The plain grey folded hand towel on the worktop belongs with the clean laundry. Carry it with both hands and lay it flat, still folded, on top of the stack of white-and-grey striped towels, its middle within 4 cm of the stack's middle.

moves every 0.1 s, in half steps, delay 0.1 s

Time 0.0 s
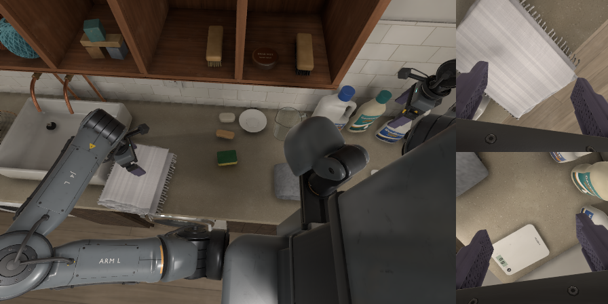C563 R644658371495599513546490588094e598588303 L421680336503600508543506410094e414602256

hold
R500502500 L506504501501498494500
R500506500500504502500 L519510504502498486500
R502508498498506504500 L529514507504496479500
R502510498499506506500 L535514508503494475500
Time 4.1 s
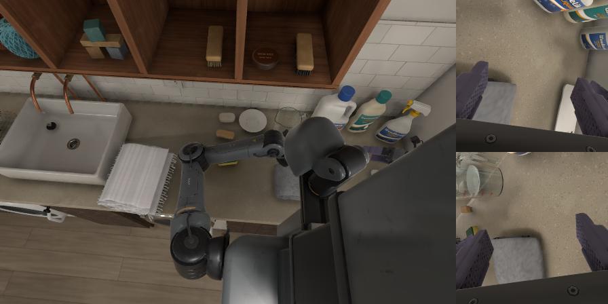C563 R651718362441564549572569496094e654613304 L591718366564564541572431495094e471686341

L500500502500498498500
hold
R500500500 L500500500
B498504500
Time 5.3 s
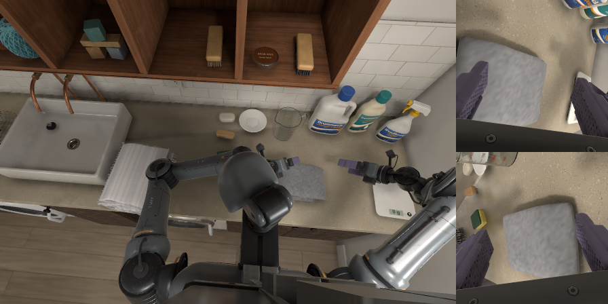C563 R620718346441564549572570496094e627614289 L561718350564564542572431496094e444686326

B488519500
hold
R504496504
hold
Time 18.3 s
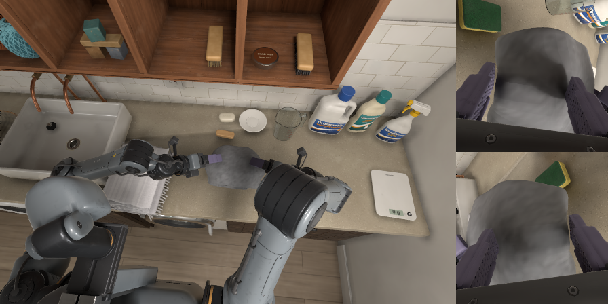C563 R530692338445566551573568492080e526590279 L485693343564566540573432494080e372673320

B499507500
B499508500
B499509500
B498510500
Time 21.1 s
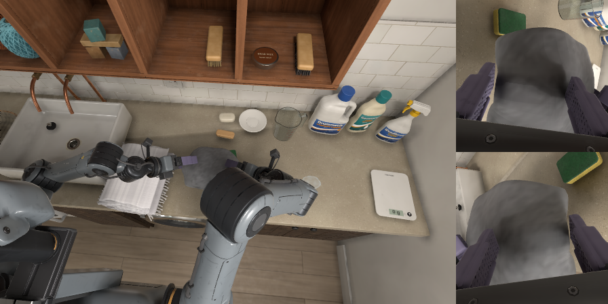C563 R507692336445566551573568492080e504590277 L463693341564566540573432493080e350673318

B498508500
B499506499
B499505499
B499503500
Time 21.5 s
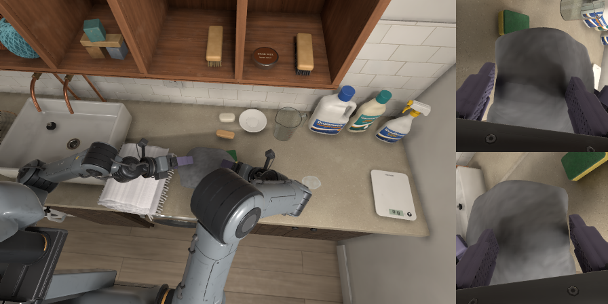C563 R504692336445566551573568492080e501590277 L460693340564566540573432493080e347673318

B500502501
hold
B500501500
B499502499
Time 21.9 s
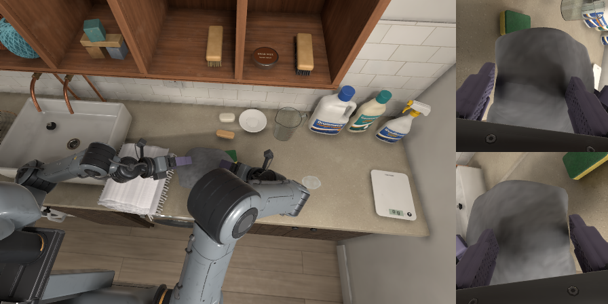C563 R503692336445566551573568492080e500590277 L459693341564566540573432493080e346673318

B499504500
B499506500
B499507500
B499508500
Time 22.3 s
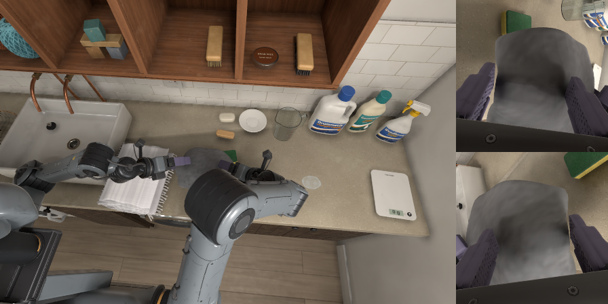C563 R501692335445566551573568492080e498590277 L457693340564566540573432493080e344673318

B499509500
B499509500
B498509500
B498510500
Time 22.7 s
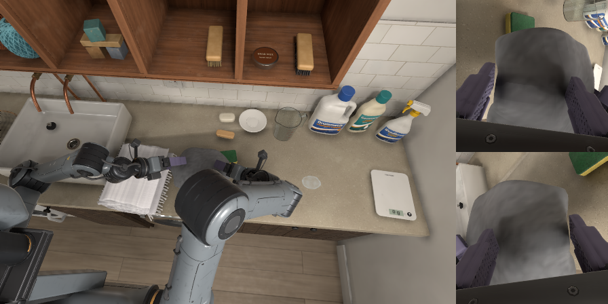C563 R497692335445566551573568492080e494590276 L453693340564566540573432493080e340673318

B499510500
B499509500
B499509500
B499508500
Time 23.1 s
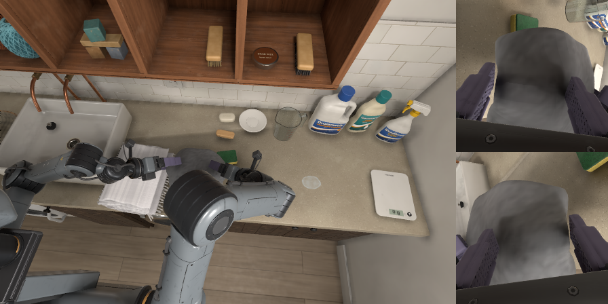C563 R493692335445566551573568492080e489590276 L449693340564566540573432493080e335673317

B499507500
B499506500
B499504500
B499502500
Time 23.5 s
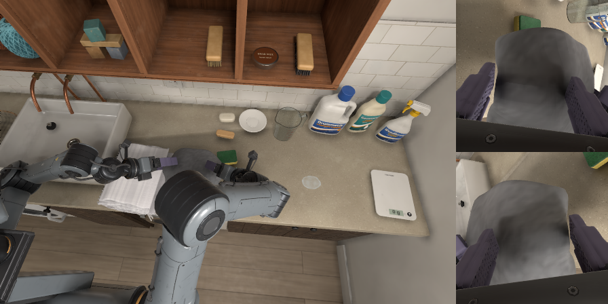C563 R490692335445566551573568492080e487590276 L446693340564566540573432493080e332673317

hold
B500501500
B500502500
B500504500
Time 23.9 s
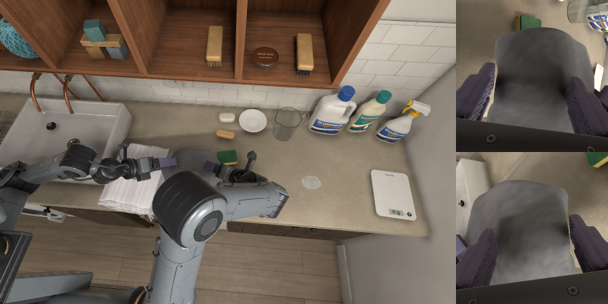C563 R489692335445566551573568492080e486590276 L445693339564566540573432493080e332673317

B499505500
B499506500
B499507500
B499508500
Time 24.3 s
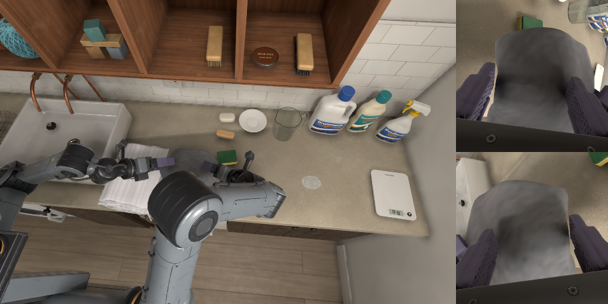C563 R487692334445566551573568492080e483590276 L443693339564566540573432493080e329673317

B499509500
B498510500
B498510500
B498510500
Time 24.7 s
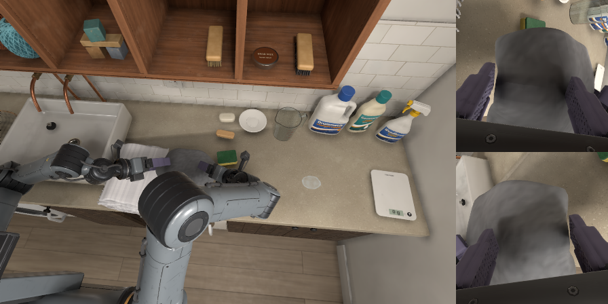C563 R483692334445566551573568492080e479590275 L438693339564566540573432493080e325673317

B499510500
B499509499
B499508499
B499507500
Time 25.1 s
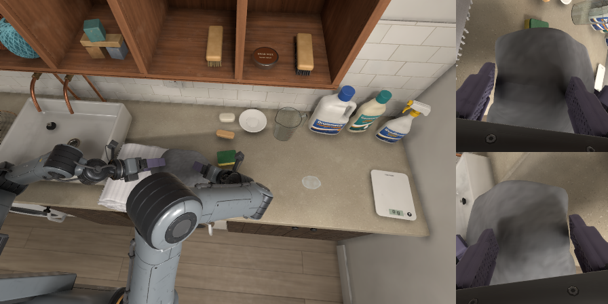C563 R478692334445566551573568492080e475590275 L434693339564566540573432493080e321673316

B499506500
B499505500
B499504500
hold
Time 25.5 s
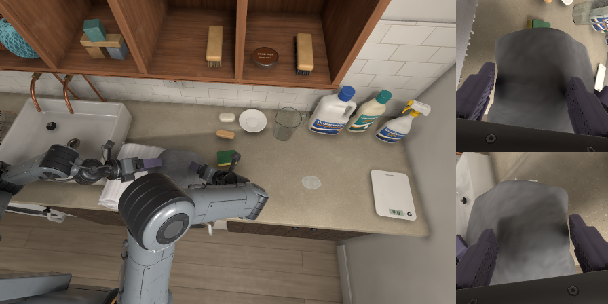C563 R476692333445566551573568492080e473590275 L432693338564566540573432493080e319673316

hold
B500501500
B500503500
B500504500
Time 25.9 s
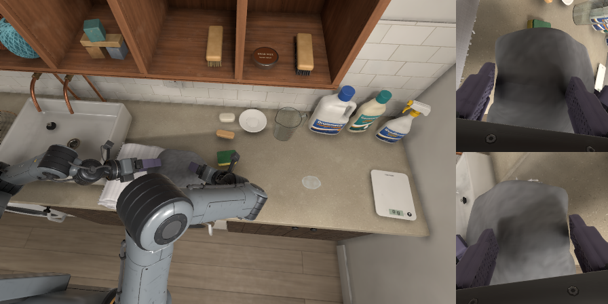C563 R476692333445566551573568492080e472590275 L431693338564566540573432493080e318673316

B499506500
B499507500
B498508500
B498510500
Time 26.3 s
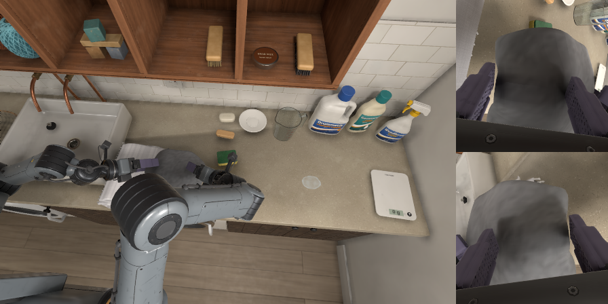C563 R473692333445566551573568492080e469590274 L428693338564566540573432493080e315673316

B498511500
B498512500
B498513500
B498514500
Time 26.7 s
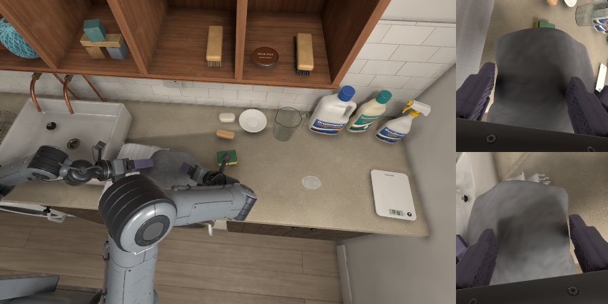C563 R467692333445566551573568492080e464590274 L423693338564566540573432493080e310673315

B498515500
B498516500
B498516500
B498516500
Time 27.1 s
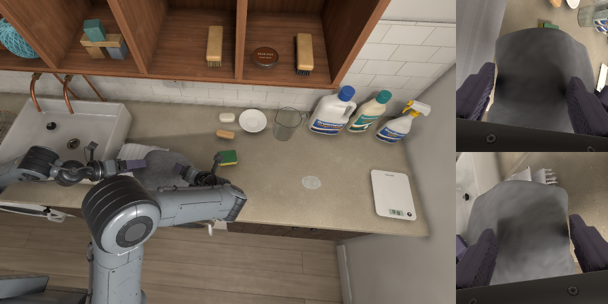C563 R460692332445566551573568492080e457590274 L416693337564566540573432493080e302673315

B497516500
B497516500
B498516500
B498516500
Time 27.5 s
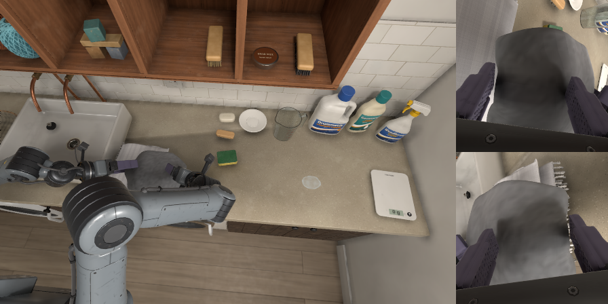C563 R453692332445566551573568492080e449590273 L409693337564566540573432493080e295673315

B497516500
B497516500
B498515500
B498514500
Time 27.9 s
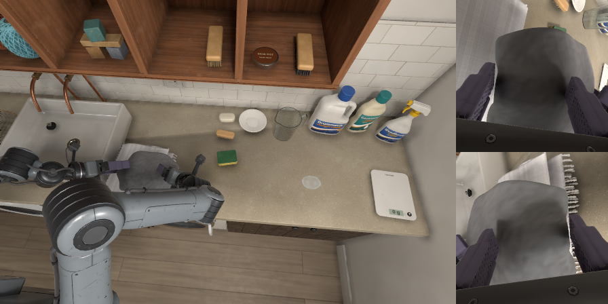C563 R446692331445566551573568492080e442590272 L402693336564566540573432493080e288673314

B498513500
B498512499
B498511499
B499510500
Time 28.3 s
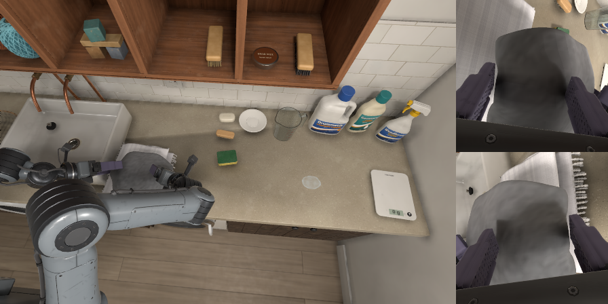C563 R440692331445566551573568492080e437590272 L396693336564566540573432493080e283673314

B499508501
B499507500
B499506500
B499504500
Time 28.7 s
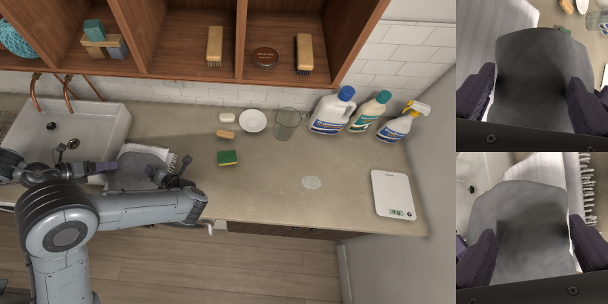C563 R437692330445566551573568492080e433590272 L393693335564566540573432493080e279673313

B500502500
hold
hold
hold
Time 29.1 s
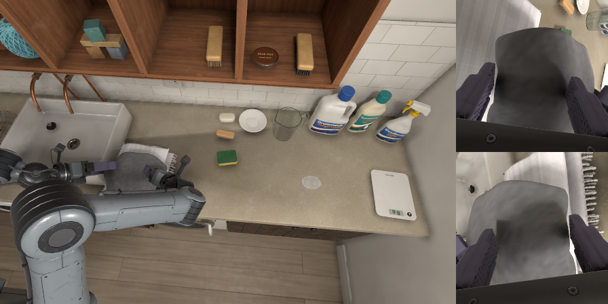C563 R436692331445566551573568492080e433590272 L392693336564566540573432493080e279673313

hold
R473498511 L499498506
R456498521501502506500 L484498520499504494500
R438502537 L466500536500506496500
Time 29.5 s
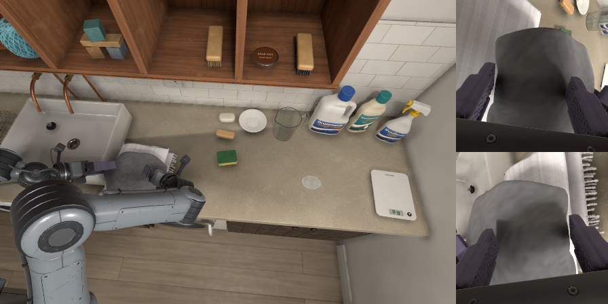C563 R434692332445566551573568492080e431590272 L390693337565566539573432493080e275673313

R427508549500502504500 L455504549500506496500
R429528548500504504500e446526540 L457526549499506494507
R438548539e456542553 L466548540
R458562523e482548552 L484560522500502496500
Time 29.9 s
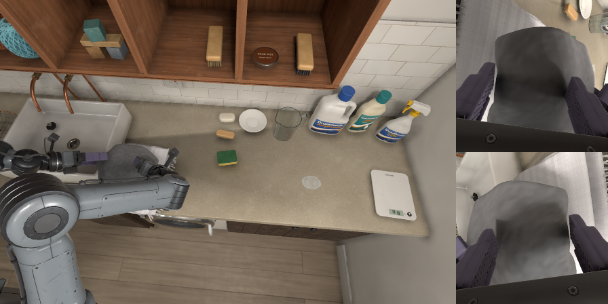C563 R422697341447566553573568488080e420595280 L378697348566565536573432490080e264678308

R475562511502498504500e497548547 L503560508
R484554504e503546540 L510554501
R484546502e504540532 L512544499
R484538500e505534526 L512536497
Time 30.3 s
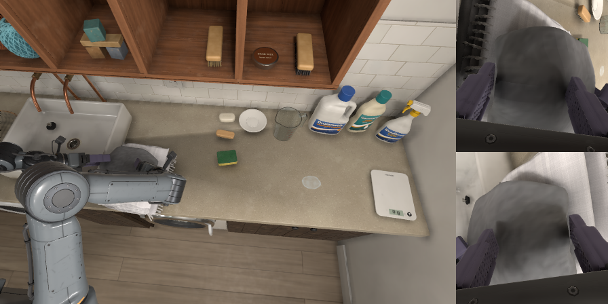C563 R420710343447566554572568488080e420605289 L376710350567565536573432489080e261685305

R484528500e504528520 L512526497
R486516502 L512514499
hold
hold
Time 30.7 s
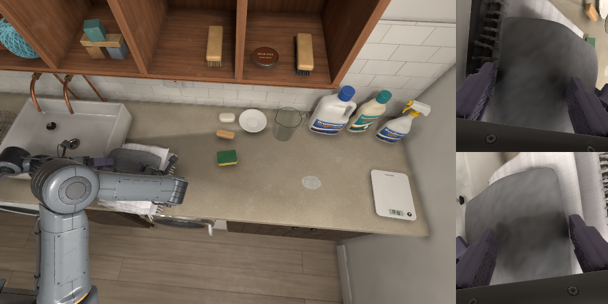C563 R420715343447566554572568488080e420608291 L376716350567565536573432489080e260687304

hold
R490498499500498504514 L507496495500500496514
R494498497 L504494496
R498496496 L502494496
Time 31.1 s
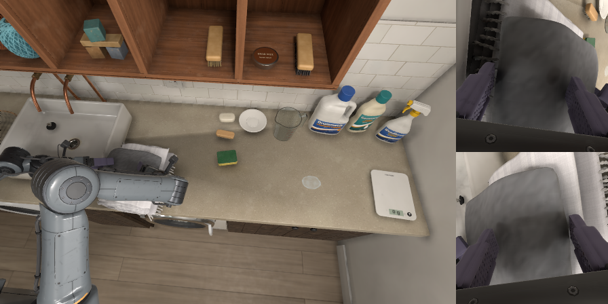C563 R420715343447565554572568488080e420608291 L376715350567565536572432489080e260687303

L500496498
R504496500 L496496500
R508494499 L492494501
R517486492 L482486498
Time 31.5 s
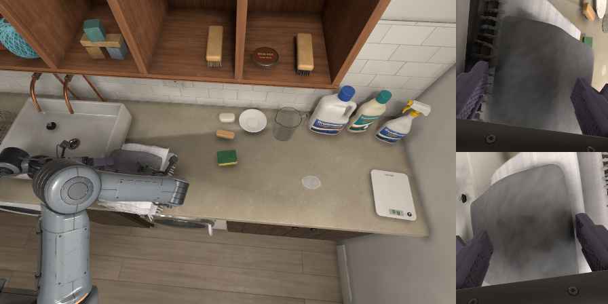C563 R420714342446565554571569489094e421607291 L375714349568564536571431489094e259687303

R526476483 L473478489
R530466460 L464466470
R531458440 L460458452
R528456426e536448448 L461456436
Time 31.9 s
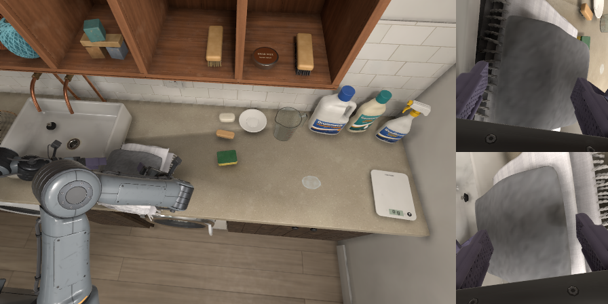C563 R426708336446564554571569489094e424602286 L369708345568564536571431489094e252684301

R523458419e550438428 L466458427
R517464418e542444427 L473464425
R509470422e522460443 L478470428
R505478439 L484478443
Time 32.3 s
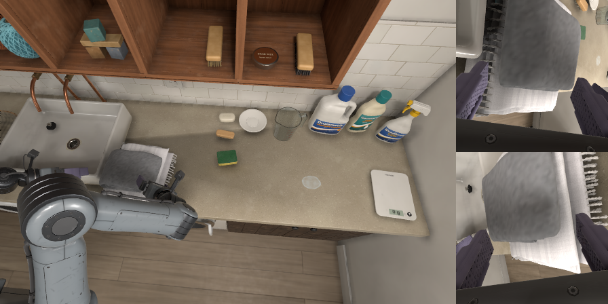C563 R430699318446564554571569489094e432590271 L362699329568564536571431489094e245679298

R503486459 L490486461
R502494480 L496494480
R501498494 L499498494
hold
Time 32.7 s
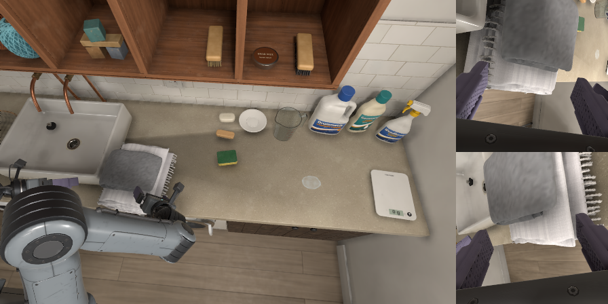C563 R431696311446564554571569489094e433588268 L360697321568564536571431489094e244677298

hold
hold
hold
hold
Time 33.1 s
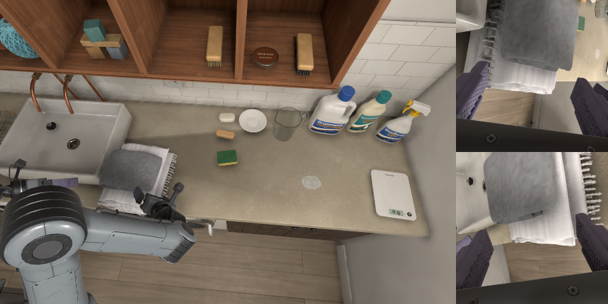C563 R431696311446564554571569489094e432588268 L360697321568564536571431489094e244677298

hold
hold
hold
hold
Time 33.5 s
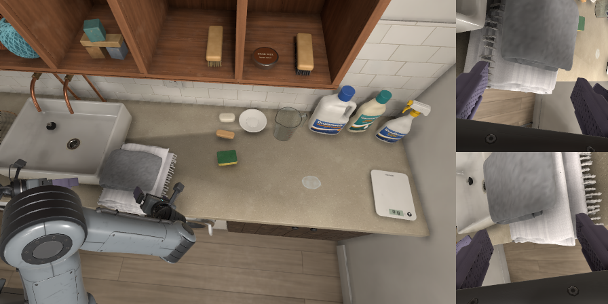C563 R431696311446565554571569489094e432588268 L360697321568564536571431489094e244677298

done
